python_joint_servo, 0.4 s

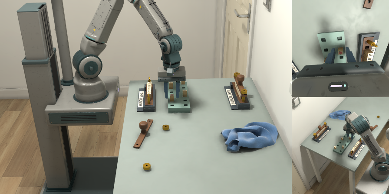R joints -25 25 -59 120 28 51 -140, 434 -165 836, 0 1 -100, -100 0 0, 34. Torso joints 368. Camera 405 -1619 1594, -5 88 -47, 100 3 -4
arm.servo_j([-0.444, 0.429, -1.038, 2.092, 0.492, 0.884, -2.452])
arm.gripper.move(0.034)
torso.move(0.368)

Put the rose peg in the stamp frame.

arm.servo_j([-0.438, 0.445, -1.033, 2.101, 0.515, 0.868, -2.472])
